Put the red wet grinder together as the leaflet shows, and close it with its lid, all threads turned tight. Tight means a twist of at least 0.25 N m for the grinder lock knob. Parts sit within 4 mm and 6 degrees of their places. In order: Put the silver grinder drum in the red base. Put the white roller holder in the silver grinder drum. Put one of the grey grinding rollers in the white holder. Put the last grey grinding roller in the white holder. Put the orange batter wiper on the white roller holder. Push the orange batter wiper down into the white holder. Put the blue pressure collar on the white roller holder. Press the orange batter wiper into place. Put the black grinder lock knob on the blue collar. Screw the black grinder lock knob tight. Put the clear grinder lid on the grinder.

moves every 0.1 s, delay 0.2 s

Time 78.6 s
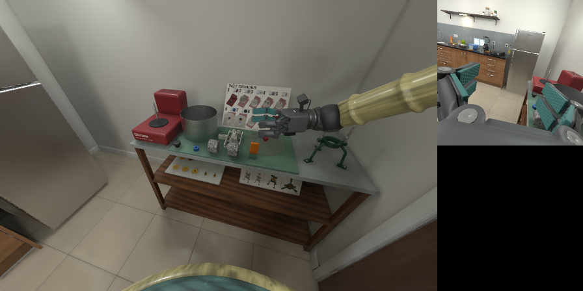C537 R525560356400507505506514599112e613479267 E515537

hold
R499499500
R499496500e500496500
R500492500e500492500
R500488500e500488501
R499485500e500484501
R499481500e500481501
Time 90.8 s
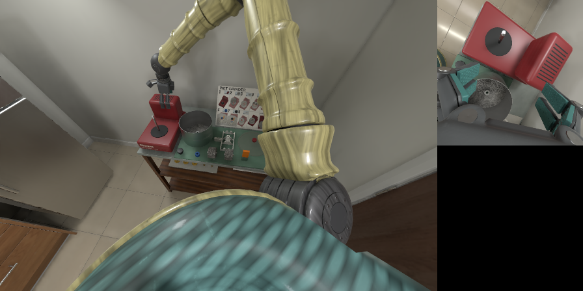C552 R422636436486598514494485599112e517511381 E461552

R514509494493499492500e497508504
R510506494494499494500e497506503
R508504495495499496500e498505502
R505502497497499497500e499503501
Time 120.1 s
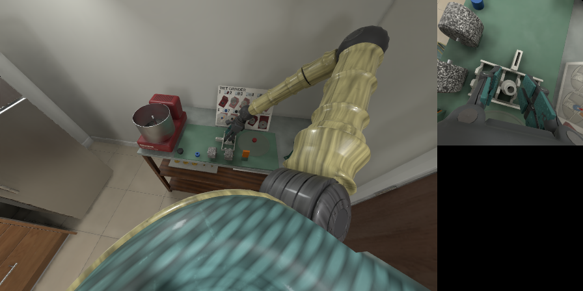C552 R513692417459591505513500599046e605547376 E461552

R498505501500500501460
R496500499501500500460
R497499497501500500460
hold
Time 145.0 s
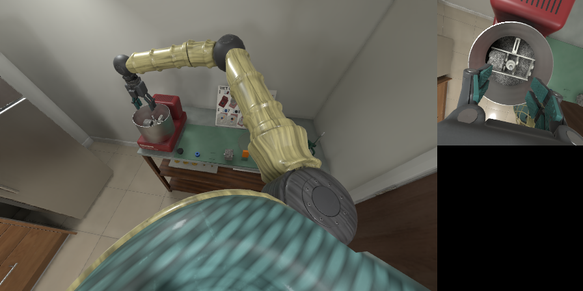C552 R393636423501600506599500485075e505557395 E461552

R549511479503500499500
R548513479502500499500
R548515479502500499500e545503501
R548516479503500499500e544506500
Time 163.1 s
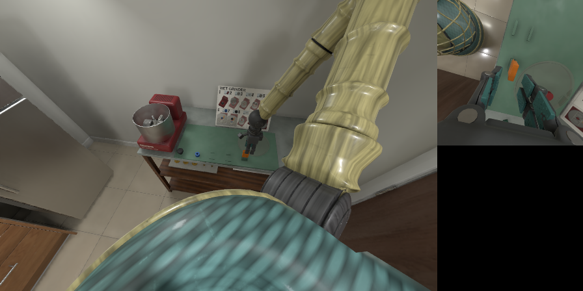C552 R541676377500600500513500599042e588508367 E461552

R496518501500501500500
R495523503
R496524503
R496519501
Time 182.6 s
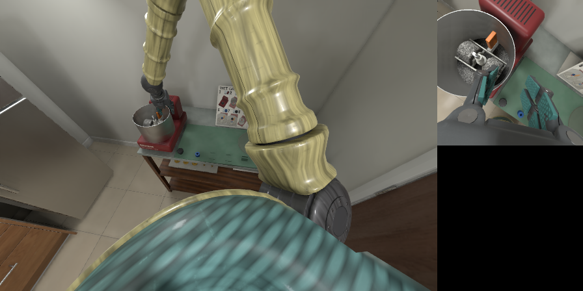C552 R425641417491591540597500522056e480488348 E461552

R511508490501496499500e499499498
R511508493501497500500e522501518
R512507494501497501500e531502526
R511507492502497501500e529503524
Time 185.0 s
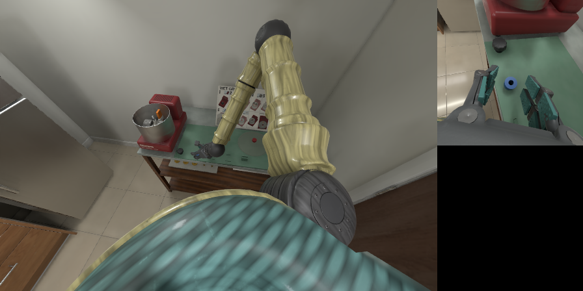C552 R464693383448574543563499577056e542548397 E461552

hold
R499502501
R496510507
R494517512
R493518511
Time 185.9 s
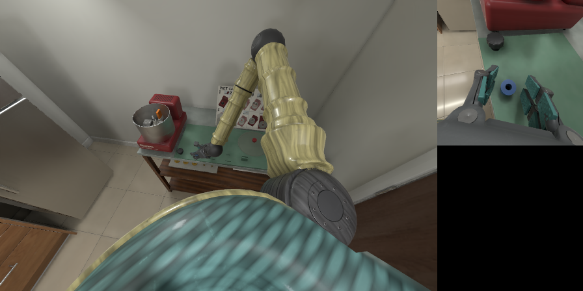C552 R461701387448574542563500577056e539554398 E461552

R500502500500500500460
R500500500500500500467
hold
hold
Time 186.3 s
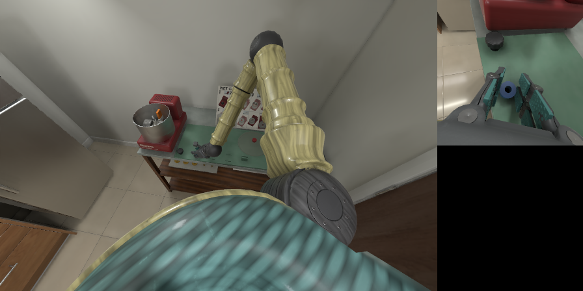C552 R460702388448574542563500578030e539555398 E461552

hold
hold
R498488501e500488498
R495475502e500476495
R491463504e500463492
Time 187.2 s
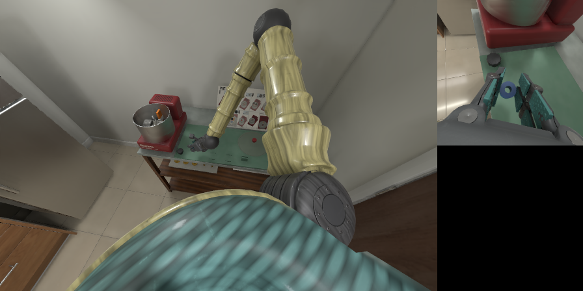C552 R455685391448574542563500578030e539541395 E461552

R477454511e488456480
R475456512e485458479
R473458513e482460478
R469461515e478464478
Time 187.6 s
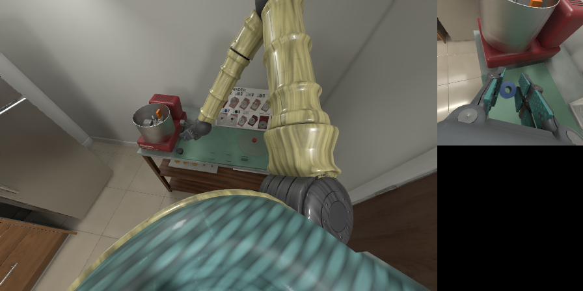C552 R446665396448575542563500577030e535520387 E461552

R467464517e475468477
R464468518
R461472519500501500500
R458478521
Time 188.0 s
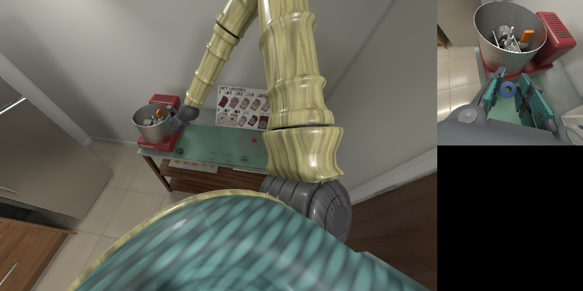C552 R433648403449575542563500577030e526504377 E461552

R457485522
R456493522e459501490
R458500521e459507493
R465504517
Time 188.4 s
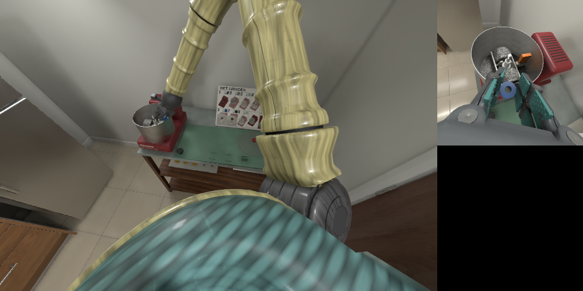C552 R412640414449575542564500577030e505497369 E461552

R474507513
R484507509
R491506505
R494503503
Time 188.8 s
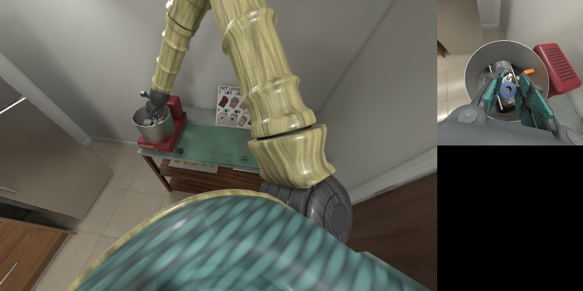C552 R400643420449575543564500577030e494502368 E461552

R496503502
hold
hold
hold
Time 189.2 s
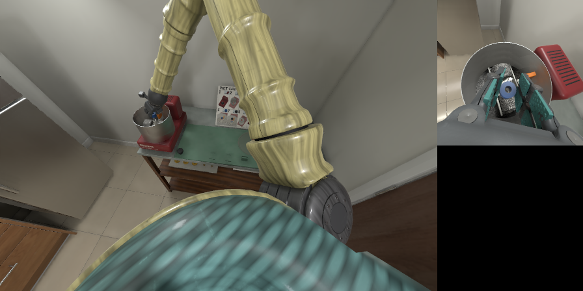C552 R398644421449575543564500577030e492503369 E461552

hold
hold
R494500505
R489501511
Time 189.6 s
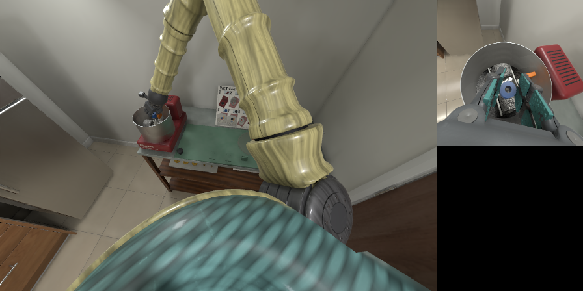C552 R398644421449575543564500577030e492504369 E461552

R488502514
R488501513
R492502508
R496504504
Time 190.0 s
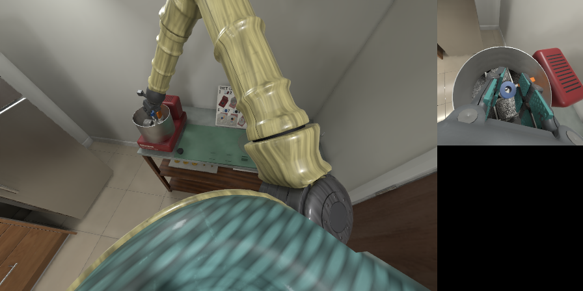C552 R394644426449575543564500577030e489506368 E461552

R498505502
R500505500
R500505499
R500505499
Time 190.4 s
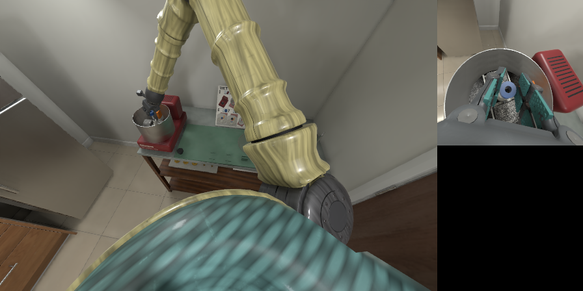C552 R392647428449575543564500577030e487509370 E461552

hold
hold
hold
R500501500
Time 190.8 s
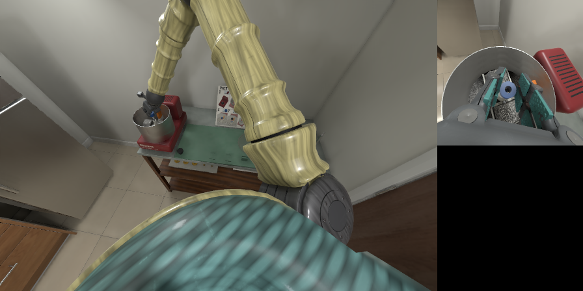C552 R392648428449575543564500577030e487510370 E461552

R499503500
R499506500
R500507500
R500504499
R500501499
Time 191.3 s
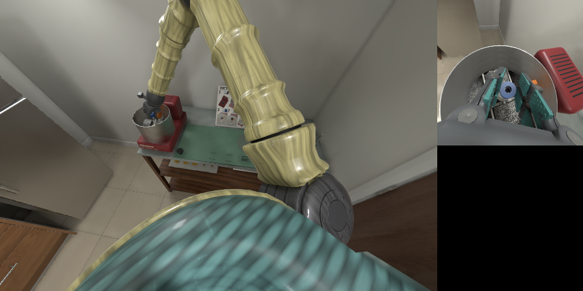C552 R392650428449575543564500577030e487512372 E461552

hold
hold
R500508500e497505502
R500516500
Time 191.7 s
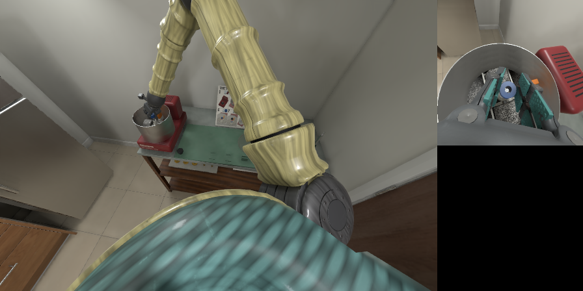C552 R392651428449575543564500577030e487512372 E461552

R500517500
R500512500
R500507499
R500504499500500500524
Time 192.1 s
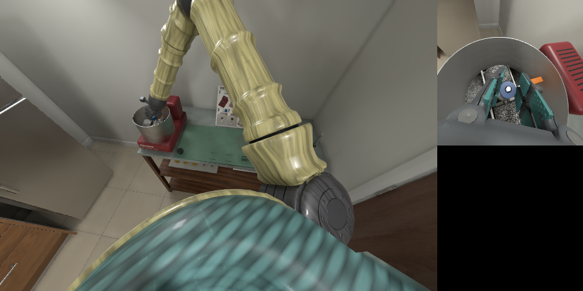C552 R392657428449575543564500577030e486517374 E461552

R500502500
hold
R500500500
hold
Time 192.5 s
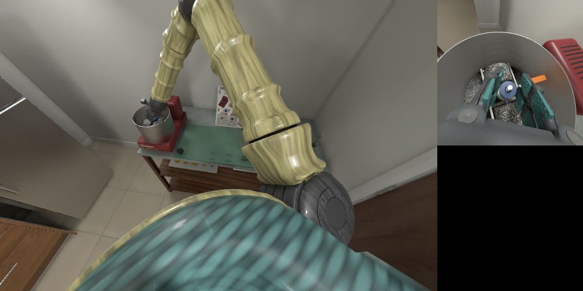C552 R392659428449575543564500577044e486518375 E461552

hold
hold
hold
R500487500
R500473500
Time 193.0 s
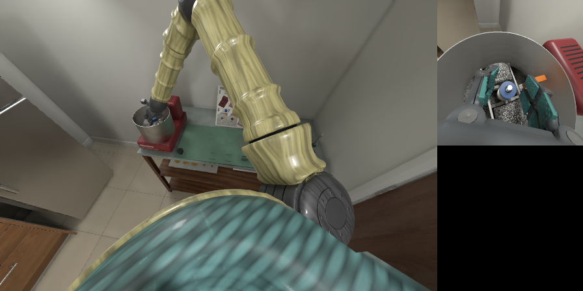C552 R392659428449575543564500577054e486518375 E461552

R500467499500501500500
R500470498499502499500
R499478499497505497500
R499487500497507496500
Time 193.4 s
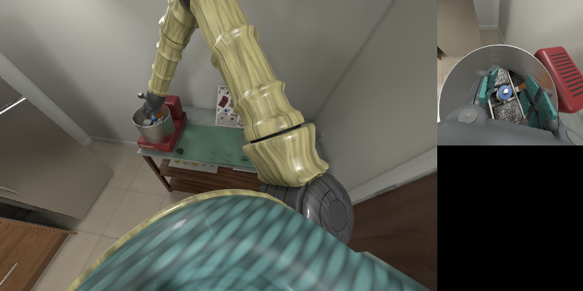C552 R392648429449575543565500576054e486511371 E461552

R499493500498505497500
Re493497493
Re505501504
Re508503507
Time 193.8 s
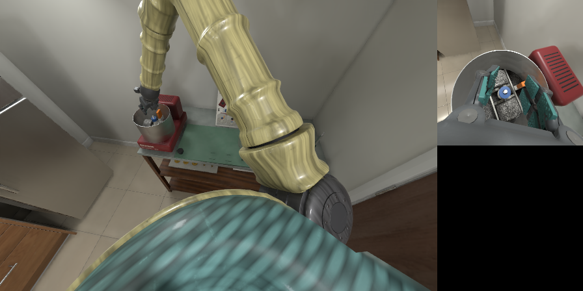C552 R392643429456578544570500571054e477503360 E461552

Re510503508
Re511503509
Re512503510
Re514505512
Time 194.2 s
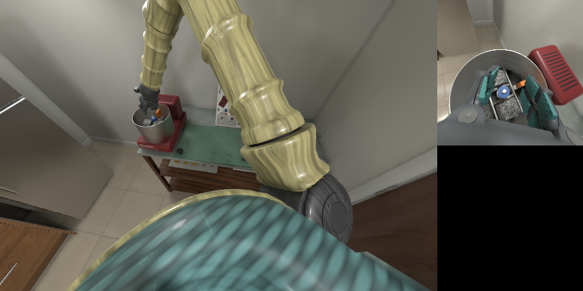C552 R392643429456578544570500571054e480503362 E461552

Re515506513
Re517508515
Re520509516
R500500500e522512518
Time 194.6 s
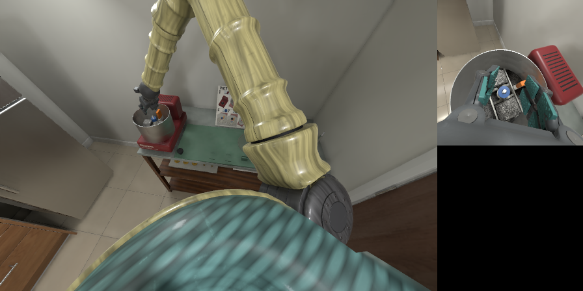C552 R392643428456578544570500571054e485505366 E461552

Re524513519
Re525515520
R501500500e526518520
R501500500500500500480e527520520
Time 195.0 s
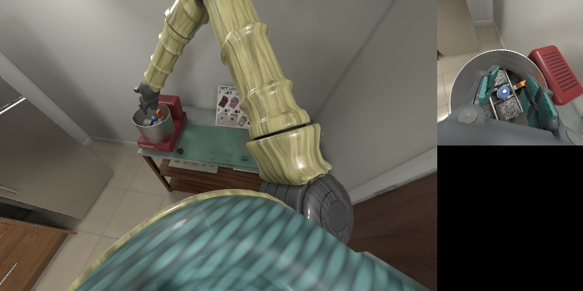C552 R392643429456578544570500571054e494510374 E461552

R501495502498504498500e517513512
R501487504495511495500e499497498
R500482505493514494500
R500482506492515494500
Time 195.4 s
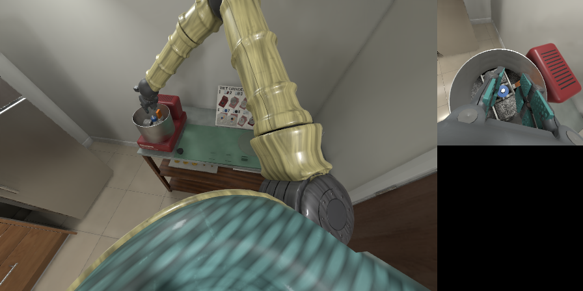C552 R392641429460580544573500568034e503517381 E461552

R502485510491515494500
R504489515490516494500
R504495518490516495500
R502500517490515496500
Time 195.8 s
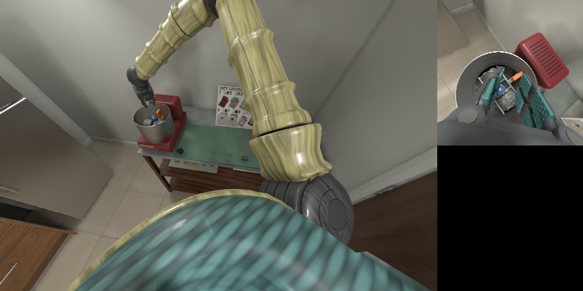C552 R393634435480590539588500547034e500516380 E461552

R502505516490515496500
R502509515490515497500
R502514513490515497500
R502517510490515498500
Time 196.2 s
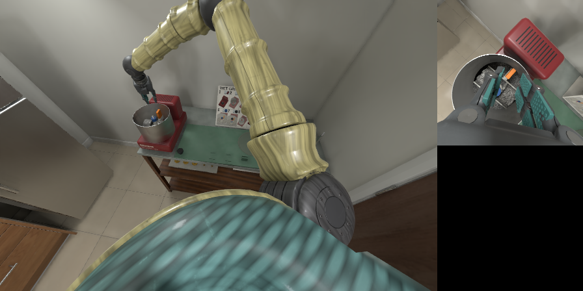C552 R394635441492595529596500528034e498523383 E461552

R501518507490515499500
R501518505490515499500
R501518503491515500500
R500518501491514501500
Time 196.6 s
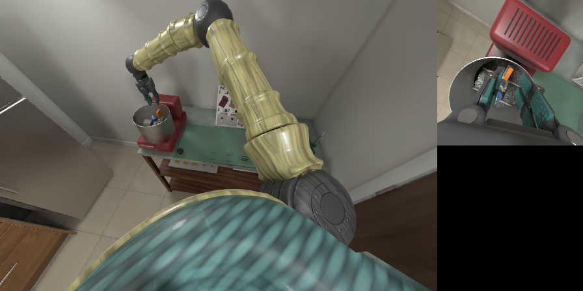C552 R395643445500599512600500502034e491537386 E461552

R500518500492511501500
R501518500495508500500
R500521500497504500500
R499527499
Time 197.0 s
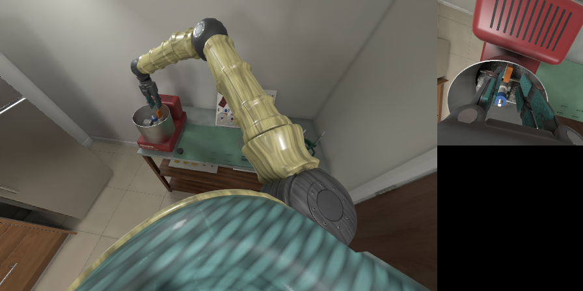C552 R395652446501600501599499485034e489546388 E461552

R499527499
R500523500
R500516500
R500510499
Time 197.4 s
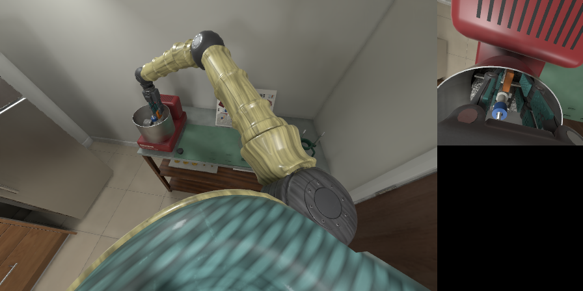C552 R395662446501600499599499484034e487552389 E461552

R500504499
R500502499
hold
hold
